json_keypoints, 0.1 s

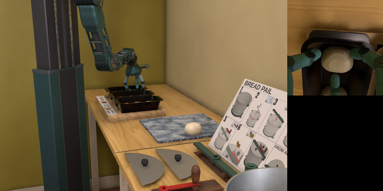R -4 499 74, 4 15 -99, 36 -92 -12, 60, tips 0 -38 152, 34 20 153, -33 19 152. Base. Camera 1064 -1164 529, -51 83 -24, 86 52 -1
{"arm": {"points": [-9.2, 481.1, 192.9, -18.5, 536.0, 79.3, 10.6, 461.9, 69.4], "thumb": [0.0, -38.3, 152.4], "index": [33.9, 19.6, 152.8], "middle": [-32.8, 18.9, 152.5]}, "base": [0.0, 0.0, 0.000]}

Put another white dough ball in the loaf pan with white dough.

{"arm": {"points": [2.2, 472.9, 221.3, -9.2, 532.9, 108.3, 24.1, 448.2, 97.1], "thumb": [0.0, -42.6, 152.3], "index": [37.8, 22.2, 152.7], "middle": [-36.9, 20.9, 152.5]}, "base": [0.2, 0.0, 0.000]}
